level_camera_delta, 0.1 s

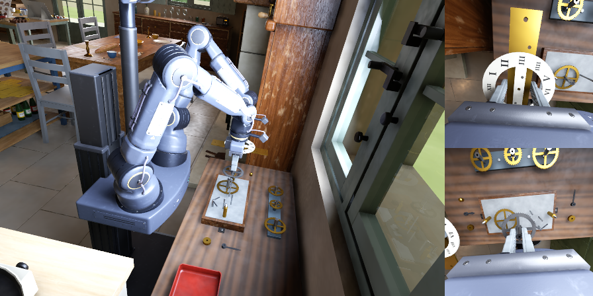R 111 565 854, 0 100 0, -17 0 -99, 12. L 150 599 1072, -1 100 0, -18 0 -98, 48. Base. Camera 750, 6 50 87, 99 -12 0

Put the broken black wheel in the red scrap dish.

R495485479500500500488 L500498500500500500490 B500500500
